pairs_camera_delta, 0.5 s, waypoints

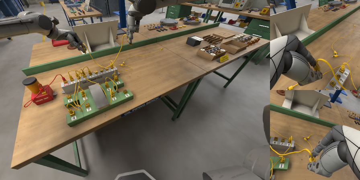R -24 -242 507, -14 74 66, -15 -68 72, 1, tips 16 37 134, 21 61 137, 7 49 68, -11 47 60. L -313 -246 642, 51 60 62, -1 72 -69, 0, tips 17 -39 135, 17 -63 137, 7 -49 67, -11 -46 60. Base. Head -9 46. Camera 536, 0 -69 -72

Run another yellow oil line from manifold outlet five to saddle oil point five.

R: position x=+1 y=+0 z=-1 rotation rx=-0.3 ry=-5.5 rz=+3.6 grip=-1 thumb thumb_x=+10 thumb_y=+20 thumb_z=-7 index index_x=+0 index_y=-21 index_z=-9 middle middle_x=+0 middle_y=+0 middle_z=+0 ring ring_x=+0 ring_y=+0 ring_z=-1 | L: position x=+0 y=+19 z=+18 rotation rx=-0.1 ry=+1.7 rz=+1.6 grip=-1 thumb thumb_x=+9 thumb_y=-20 thumb_z=-7 index index_x=+4 index_y=+23 index_z=-9 middle middle_x=+0 middle_y=+0 middle_z=+0 ring ring_x=+0 ring_y=-1 ring_z=+0 | base forward=+0 left=+0 turn_left=+0.0
